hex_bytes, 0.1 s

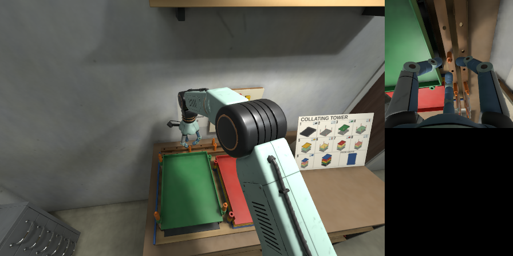R -17 548 526, -1 100 0, 55 0 84, 32, tips 0 -24 146, 21 12 146, -21 12 147. Base. Head -8 40. Camera 710, 0 65 76, 100 0 0

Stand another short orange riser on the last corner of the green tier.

7F5803811800800800C50800800800800800800800800800800800800800800
